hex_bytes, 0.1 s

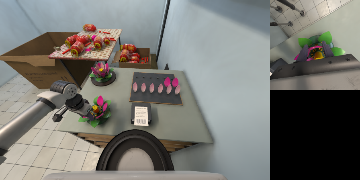R -268 488 209, 1 100 -6, -94 3 33, 47. Base. Head 0 50. Camera 569, 0 77 64, 100 0 0

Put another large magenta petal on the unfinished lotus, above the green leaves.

7FE80281D800800800A0B800800800800800
